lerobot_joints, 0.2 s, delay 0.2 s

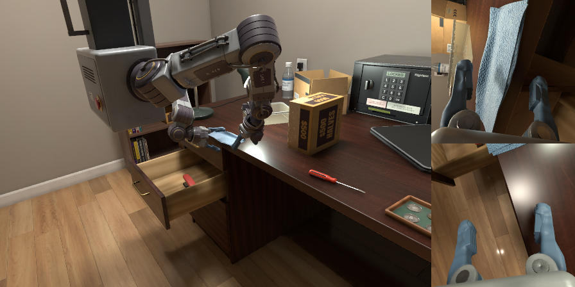R joints 127 49 23 121 20 -16 -111, 334 -189 795, 5 50 -87, 100 -9 0, 72. L joints 73 1 57 110 58 97 -90, 345 -12 752, 90 -26 -34, -35 0 -94, 70. Torso joints 466. Base. Camera -218 -883 1194, 48 78 -40, 83 -55 -7
{"right_j1.pos": 127.4, "right_j2.pos": 49.2, "right_j3.pos": 23.3, "right_j4.pos": 120.8, "right_j5.pos": 19.7, "right_j6.pos": -15.8, "right_j7.pos": -111.4, "right_grip.pos": 100, "left_j1.pos": 72.9, "left_j2.pos": 1.1, "left_j3.pos": 57.3, "left_j4.pos": 109.5, "left_j5.pos": 57.6, "left_j6.pos": 96.9, "left_j7.pos": -90.2, "left_grip.pos": 97, "t1.pos": 466.1, "forward.pos": 0.0, "left.pos": 0.0, "turn_left.pos": 0.0}

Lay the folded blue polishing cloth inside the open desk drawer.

{"right_j1.pos": 127.4, "right_j2.pos": 49.3, "right_j3.pos": 23.3, "right_j4.pos": 120.8, "right_j5.pos": 19.7, "right_j6.pos": -15.8, "right_j7.pos": -111.4, "right_grip.pos": 100, "left_j1.pos": 71.2, "left_j2.pos": 4.1, "left_j3.pos": 61.6, "left_j4.pos": 113.1, "left_j5.pos": 57.8, "left_j6.pos": 104.0, "left_j7.pos": -96.6, "left_grip.pos": 97, "t1.pos": 466.1, "forward.pos": 0.0, "left.pos": 0.1, "turn_left.pos": 0.0}
